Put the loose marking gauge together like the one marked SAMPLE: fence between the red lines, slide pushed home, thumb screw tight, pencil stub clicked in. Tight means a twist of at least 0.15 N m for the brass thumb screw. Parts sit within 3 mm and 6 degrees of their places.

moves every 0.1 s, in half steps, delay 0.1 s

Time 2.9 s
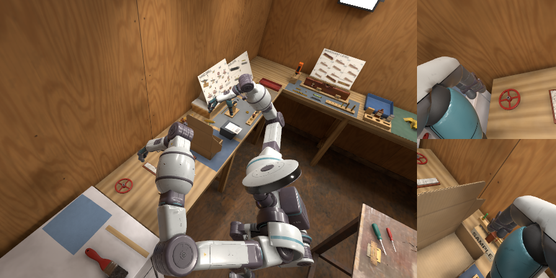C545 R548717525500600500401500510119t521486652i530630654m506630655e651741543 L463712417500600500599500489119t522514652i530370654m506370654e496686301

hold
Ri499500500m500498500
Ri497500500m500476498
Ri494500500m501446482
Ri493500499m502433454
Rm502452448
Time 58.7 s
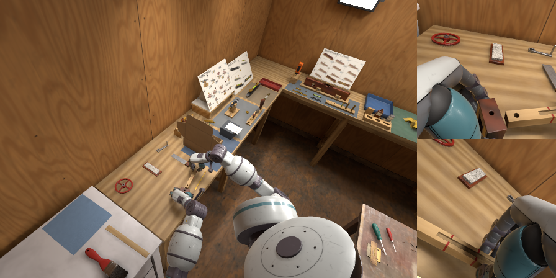C545 R513781454500600509408497539014t521540653i530574655m506575654e633772401 L498787415517577561597499474054t522481653i530406655m506406655e493764261

Lt500503500i500496500m500496500
Lt500507500i500492499m500491499
Li500493500m500493500
Lt499503500
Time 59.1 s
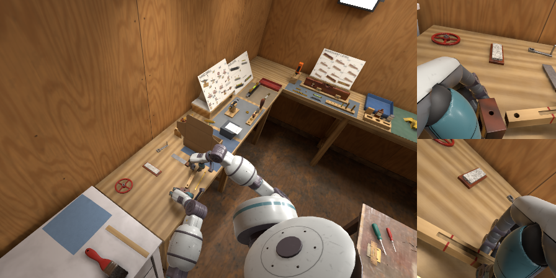C545 R513781454500600509408497539014t521540653i530574655m506575654e633772401 L498787415517577561597499474064t522485653i530400654m506400654e493764261

Li499499500
Lm500501500
L500500500503500499500t500499500
L501500498505500497500
L501502498511500497500
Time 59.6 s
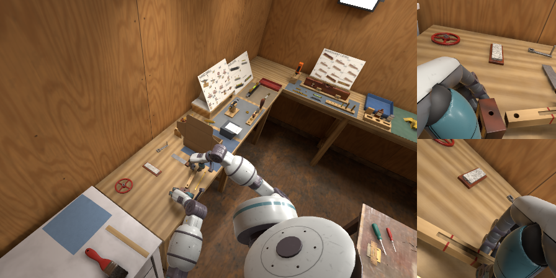C545 R513781454500600509408497539014t521540653i530574655m506575654e633772401 L498787415518576562597498474068t521486653i530398654m506398655e493764261

L499502496520500496500
L500504494527500494500
L500504494532500493500e529542455
L501506496527500494500
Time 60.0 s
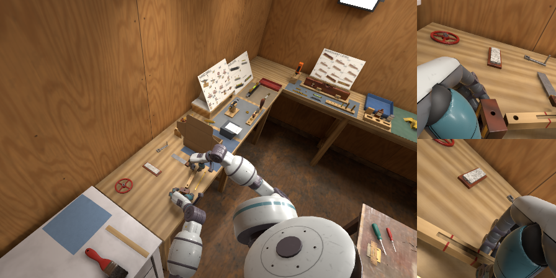C545 R513781454500600509408497539014t521540653i530574655m506575654e633772401 L498787414520567572596499474067t521486653i530398654m506398655e497770256

L501504498521502494500
L501502498514500496500
hold
hold
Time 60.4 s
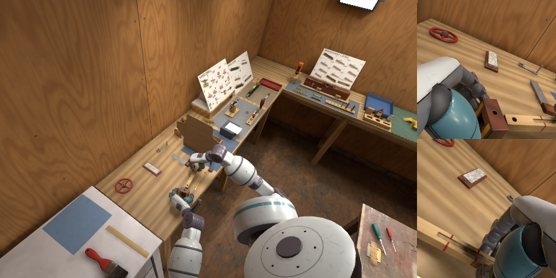C545 R513781454500600509408497539014t521540653i530574655m506575654e633772401 L498787414522556580596499473067t521486653i530398654m506398655e501775250

hold
Lt500497500i500503500m500503500
Rt505533487m500489495 Lt500495500i500505500m500505500
Lt500495500i500505500m500505500
Lt500495500i500505500m500505500
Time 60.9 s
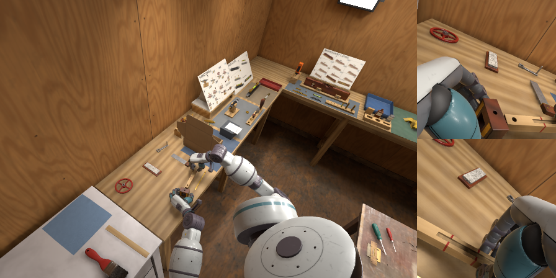C545 R513781454500600509408497539014t521540653i530574655m506575654e633772401 L498787414522556580596500474061t521483653i529402654m506402655e502776250

Lt500496500i500504500m500505500
Lt500496500i500504500m500505500
Lt500501500i500504500m500500499
Lt500496500i500502500m500502499
Lt501482497i500509498m500506498
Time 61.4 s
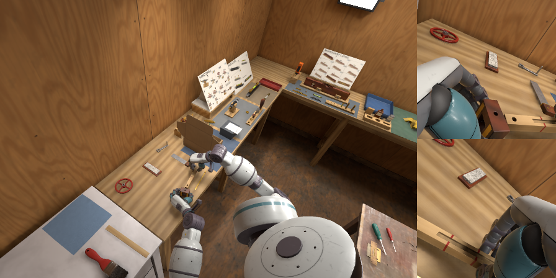C545 R513781454500600509408497539014t521540653i530574655m506575654e633772401 L498787414522556580596500474054t522481653i529407654m506406654e502776249

Lt502469494i500517497m500510498
Lt503466492i500520496m500512497
Lt503466492i500522496m500513497
Li500522495m500514497
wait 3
R499500497
R498500493
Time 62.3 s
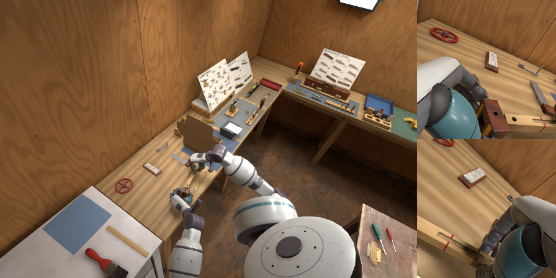C545 R513781454500600509408497539014t521540653i530574655m506575654e633772401 L498787414522556580596500474050t522478653i530408654m506408654e502776249

R497502491
R495502490498498499500
R494502492
R496500492
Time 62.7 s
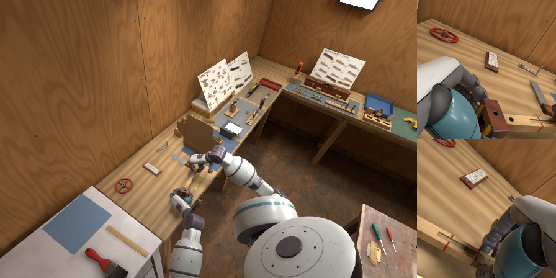C545 R513781452500600509408497539014t521540653i530574655m506575654e632772401 L498787414522556580596500474050t522478653i530408654m506408654e502776250

R497500491
R497500491
R498498493
R503496497
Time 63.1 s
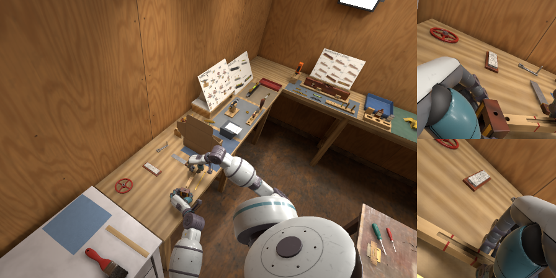C545 R512781451500600508408497538014t521540653i530574655m506575654e632773401 L498787414522556580596500474050t522478653i530408654m506408654e502776250

R504496499
R504496499
R503498499498500499500
R499500497498498499500
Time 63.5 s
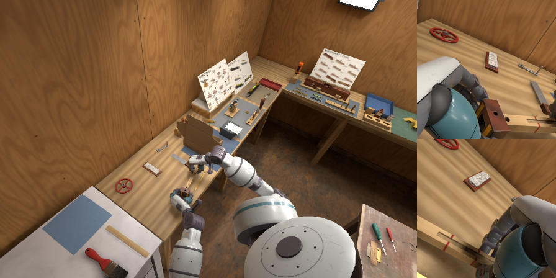C545 R512780450500600508408497538014t521540653i530574655m506575654e633772401 L498787414522556580596500474050t522478653i530408654m506408654e502776250

R494504498496496501500
R492506498495494503500
R492508499495494503500
R492508498493494502500
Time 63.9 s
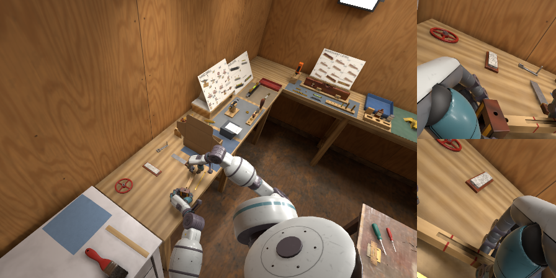C545 R512781450500600506407498536014t521540653i530574655m506575654e632772401 L498787414522556580596500474050t522478653i530408654m506408654e502776250

R494504498495496503500
Lt502465491
R500500500
hold
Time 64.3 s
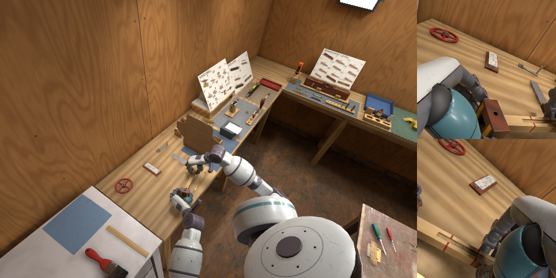C545 R510782449498600503406497533014t521540653i530574655m506575654e632772401 L498787414522556580596500474050t522478653i530408654m506408654e502776250

hold
R497502501497498501500
R494504500496494501500
R487508496491492501500
R483510488489490503500
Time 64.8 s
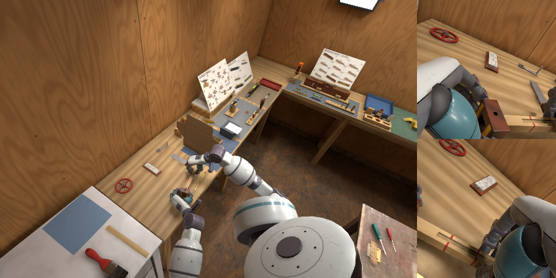C545 R510782449498600502405497532014t521540653i530574655m506575654e631772402 L498787414522556580596500474050t522478653i530408654m506408655e502776250

R481510479489490503500t505532488
R482508471493492502500
R482504458495496503500 L500502500
R484502451497498501500
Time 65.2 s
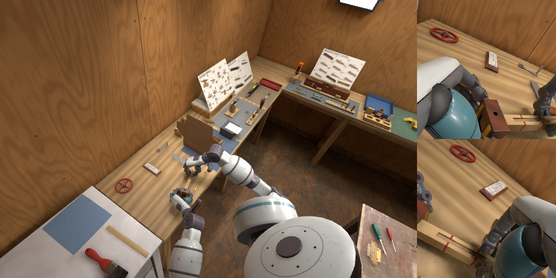C545 R506784445497600495403498526014t521540653i530574655m506574654e629773403 L498787414522556580596500474050t522478653i530408654m506408655e502776250

R486500445
R484500444
R485500449497500501500
R486500453
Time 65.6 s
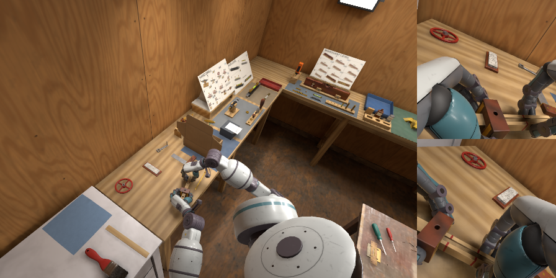C545 R503785435496600495403498525014t521540653i530574655m506574654e629775401 L498787414522556580596500474050t522478653i530408654m506408655e502776250

R490500461
R491500470
R494500479
R495500488500500500500t504525492i500482493m500493497
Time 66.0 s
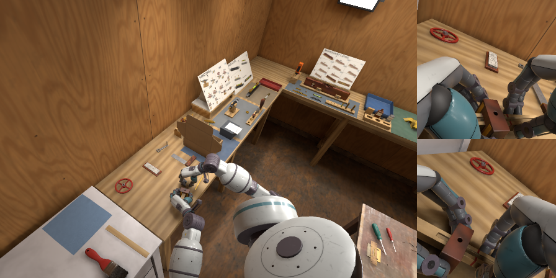C545 R501785427496600494403498525014t521540653i530574654m506574654e629776399 L498787414522556580596500474050t522478653i530408654m506408655e502776250

R498500493t501509498i500494498m500497499
Rt500499500i500501500m500501500
hold
Ri500501500m500501500
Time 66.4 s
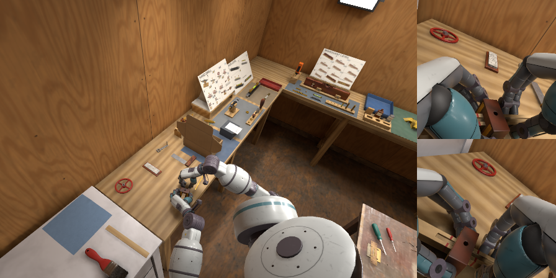C545 R501785425496600494403498525016t521538654i530574655m505575654e628777399 L498787414522556580596500474050t522478653i530408654m506408655e502776250

Rt500500499i500501500m500501500
Rt500498500i500503500m500503500
Rt501494500i500507500m500507500
Rt501493500i500508500m500508500
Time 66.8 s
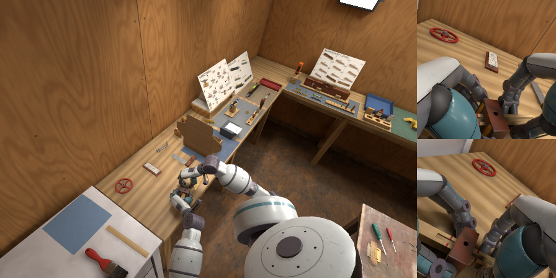C545 R501785425496600494403498525021t521536653i530577655m505578654e628777399 L498787414522556580596500474050t522478653i530408654m506408655e502776250

Rt501496500m500505501
Rt500499500i500502500
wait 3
R500494500e496504501
R500488500e492502504
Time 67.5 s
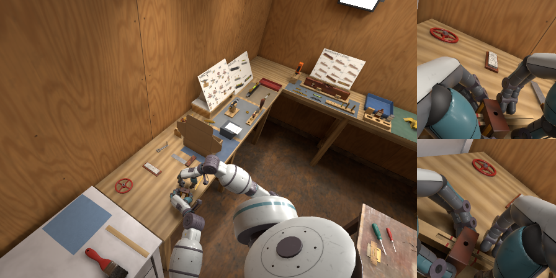C545 R501785425496600494403498525033t521531653i530584655m505584655e628777399 L498787414522556580596500474050t522478653i530408654m506408655e502776250

R501476503
R504464506
R517454514
R530452524
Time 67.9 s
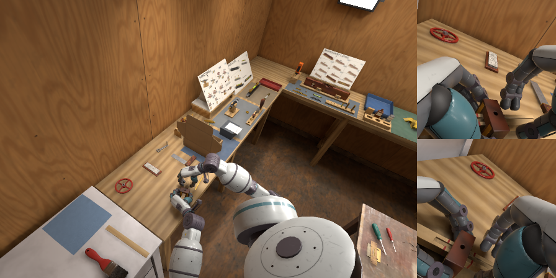C545 R501780425496600494403497525033t521531653i530584655m505584655e627776400 L498787414522556580596500474050t522478653i530408654m506408655e502776250

R542458532
R545466536
R536476531
R525486521
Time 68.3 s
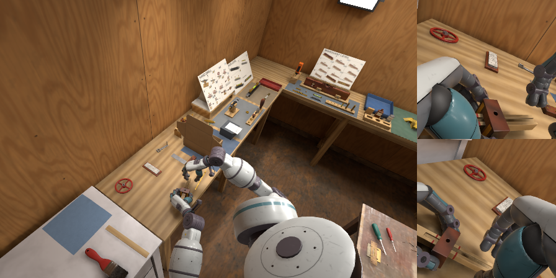C545 R508772431496600494403497525033t521531653i530584655m505584655e631772402 L498787414522556580596500474050t522478653i530408654m506408655e502776250

R511494510
hold
hold
hold
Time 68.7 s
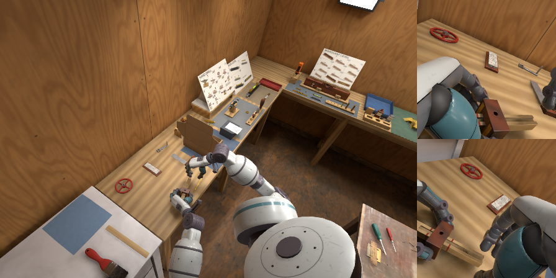C545 R512770434496600494403498525033t521531653i530584655m505584655e633771403 L498787414522556580596500474050t522478653i530408654m506408655e502776250

Rt500499500i500503500m501499499
Rt499490502i498514503m501490493
Rt499474502i495526502m501477473
Rt501466500i494536498m502475455
Rt501467497i494531495m503485453
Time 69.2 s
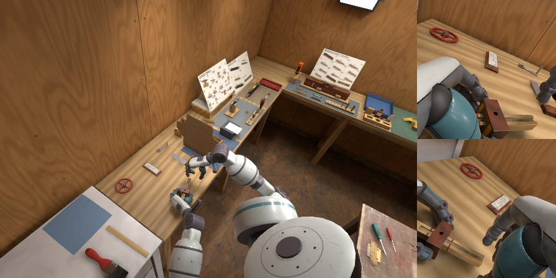C545 R512770434496600494403498525050t520515656i527604657m506566636e632771403 L498787414522556580596500474050t522478653i530408654m506408655e502776250

Rt501478496i496519496m502493467
Rm500497488
Rm500498494
hold
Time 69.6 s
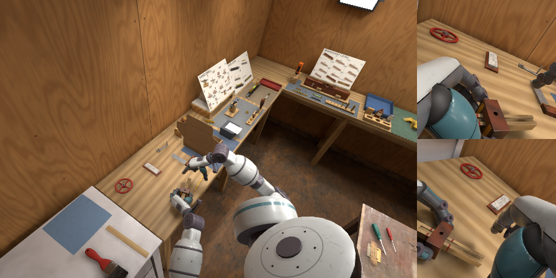C545 R512770434496600494403498525085t522487652i522630653m508554596e632771403 L498787414522556580596500474050t522478653i530408654m506408655e502776250

R504502506t500508501i500497501
R511508512502504501500t500512502i500494502m500500499
R524516523504508501500t500514501i500491501
R539524536505512504500t500512500i500489501
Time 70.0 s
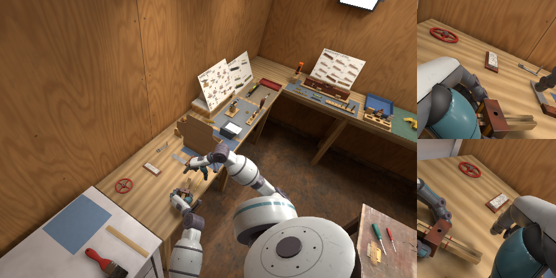C545 R513771435496600495404497526074t522496653i522625654m509554593e633771402 L498787414522556580596500474050t522478653i530408654m506408655e502776250

R555530551507514504500t500511500i500490500
R568536564507516504500t499510500i499490500
R571534565508516502500t499511500i499490500e534510441
R565528559506512502500t500511500i500489500
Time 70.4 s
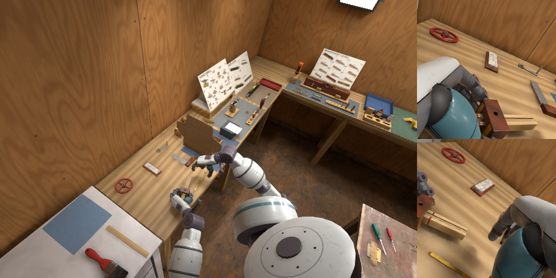C545 R524777446493600499407493536053t521510653i521611655m508554593e640773392 L498787414522556580596500474050t522478653i530408654m506408655e502776250

R550520546504508501500t500510500i500489500
R536514533504506501500t500509500i500489500
R521508519t500508500i500489500
Rt500508500i501489500
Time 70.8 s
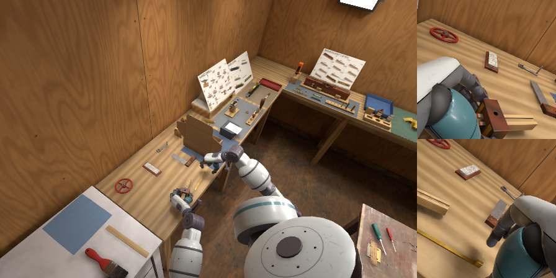C545 R533781455491600502409491541034t521522653i521597655m508554593e645774385 L498787414522556580596500474050t522478653i530408654m506408655e502776249

Rt500509500i501489500
Rt500509500i501489500
Rt500510500i501489500
Rt501503500i501494500
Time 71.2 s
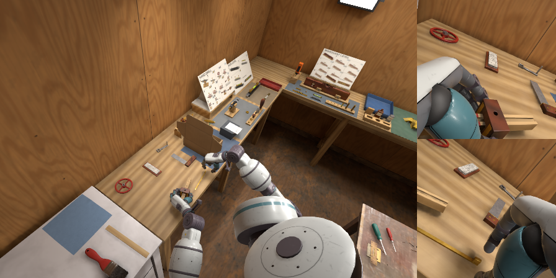C545 R534781455491600503409491541017t521532653i523584655m509554593e645774384 L498787414522556580596500474050t522478653i530408654m506408655e502776250

Rt500503500i500496500
Rt500502499i500497499
R495504503t500509498i501491498m500500497
R492508504t500502500i500499500m500501500
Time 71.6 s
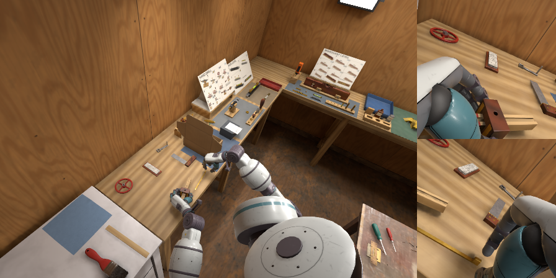C545 R534781455491600503409491541009t521537653i523577655m509554593e645774384 L498787414522556580596500474050t522478653i530408654m506408655e502776250

R485514508t500503499i500497499m500500499
R482518511t500497501i499504501m500500502
R482522511m500500501
R487524506t500498501
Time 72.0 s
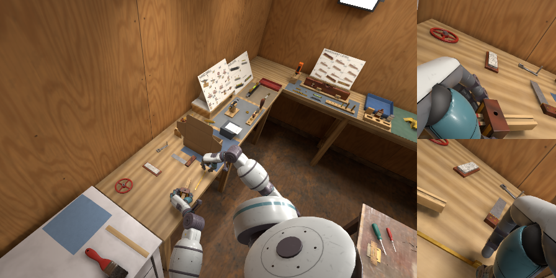C545 R531784457491600503409491541005t521540653i524575654m509554593e643775385 L498787414522556580596500474050t522478653i530408654m506408655e502776250

R492526504
R497524501i500501500
R500520500
R500514500
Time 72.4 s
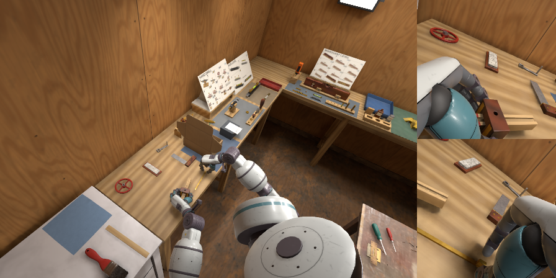C545 R529788458491600503409491541008t521538653i523577655m509555593e642776385 L498787414522556580596500474050t522478653i530408654m506408655e502776250

hold
Rt500501500
Rt500504500i500497500
Rt500505500i500496500
Rt500506500i500495500
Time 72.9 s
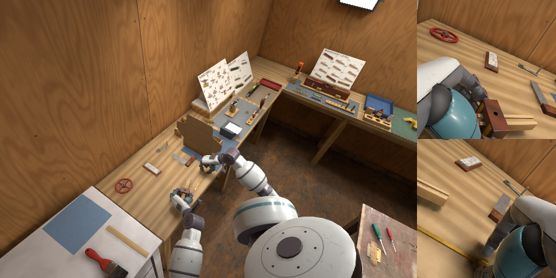C545 R530789457491600503409491541006t521539653i524576655m509555593e642776384 L498787414522556580596500474050t522478653i530408654m506408655e502776250

Rt500505500i501495500
Rt500506500i501495500
Rt500506500i501495500
Rt500506499i500495500
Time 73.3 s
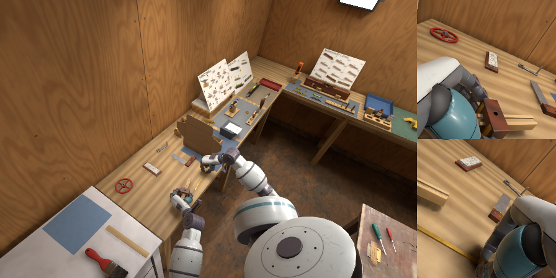C545 R530789458492600503409491541000t521545654i525570655m509555593e642776384 L498787414522556580596500474050t522478653i530408654m506408655e502776250

Rt500502499i500499500
Rt501510496i501491496m500500498 Lt501466491i499521495m501513496
Rt502519493i503482492m500499496
Rt502524491i504477490
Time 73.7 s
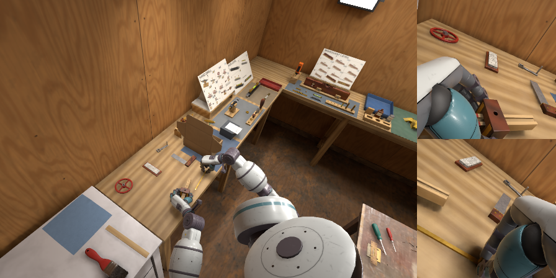C545 R529790458491600503409491541000t521547653i525569655m509555592e642776384 L498787414522556580596500474050t522478653i529408654m506408654e502776250

Ri504478491m500500496
Rt503522492m500500496
R500498500t504522492m500500496
R500492500m500500496
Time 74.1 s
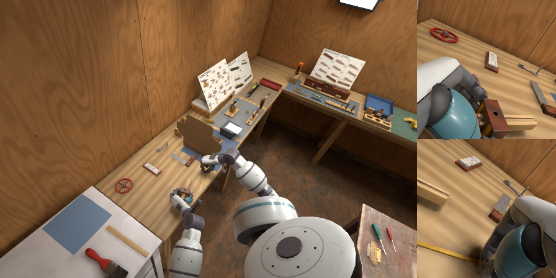C545 R529790457491600503409491541000t520549653i525568655m509554586e642776384 L498787414522556580596500474050t522478653i529408654m506408654e502776250

R499484502
R497472501m500500496
R498464499e494494517
R500466500t505521492m500500496
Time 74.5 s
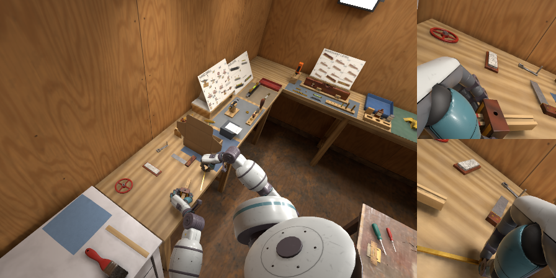C545 R529786458491600503409491541000t520549653i525568655m509554582e642775386 L498787414522556580596500474050t522478653i529408654m506408654e502776250

R500474500
R500484500m500501498
hold
hold
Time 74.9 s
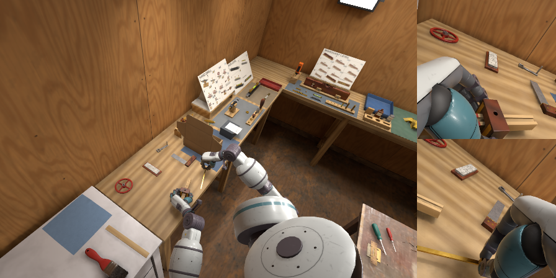C545 R529781458491600503409491541000t520549653i525568655m509555579e642774388 L498787414522556580596500474050t522478653i529408654m506408654e502776250

hold
R497498501t505520492i503480491m500501500
R495494503t505518494i503482493
R491490501t505517494i503483493
R487486502498500499500t505516495i503484494
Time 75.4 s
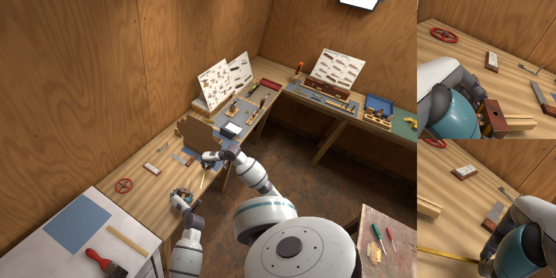C545 R529780458491600503409491541000t520548653i525568654m509556579e641774389 L498787414522556580596500474050t522478653i529408654m506408654e502776250

R480480502t505515495i503485494
R477476505497498501500
R475474505t504515495i502486495
R477476507497498501500t504514495
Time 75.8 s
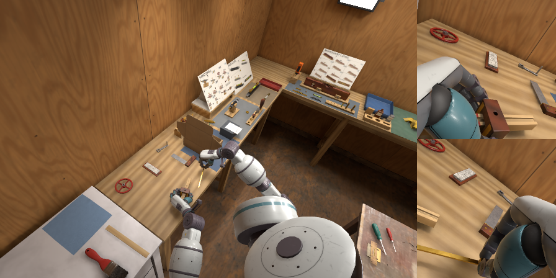C545 R525777458491600502409491540000t521548653i526568655m509556579e639773393 L498787414522556580596500474050t522478653i529408654m506408654e502776250

R475476507
R474478508
R474480508
R474482508
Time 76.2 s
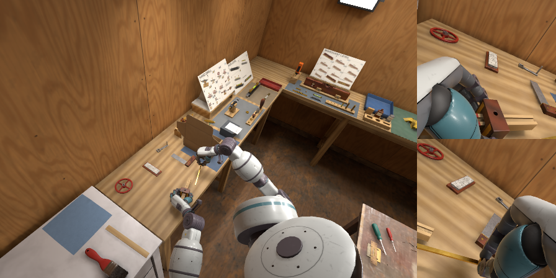C545 R521772459491600501409491540000t521548653i525568655m509556579e635771400 L498787414522556580596500474050t522478653i529408654m506408654e502776250

R473488506497498501500
R471494505i502486495
R472502503
R474504502
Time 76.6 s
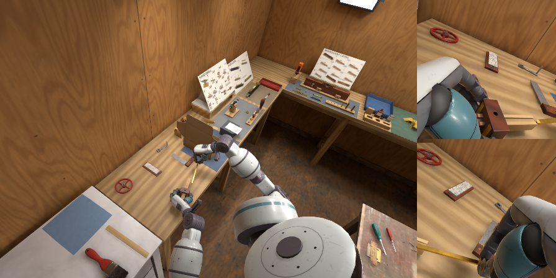C545 R515770461490600499408491539000t521548653i525568655m509556579e631770405 L498787414522556580596500474050t522478653i529408654m506408654e502776250

R479510500
R485510500
R492510499
R497508501
